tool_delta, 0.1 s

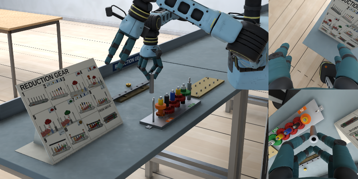R 63 538 1688, -1 100 -1, -92 -2 -40, 12, tips 19 -13 130, 19 15 131, -19 6 127, -19 -6 128. L -57 331 1216, -47 88 1, 2 0 100, 112, tips 19 66 131, 19 -66 131, -19 -66 131, -19 66 131. Base. Camera 733, 0 34 94, 100 0 0

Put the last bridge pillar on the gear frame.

R544515489499501482488t500514494i500477489m500489494r500512494 L500500500500500500500 B500500500
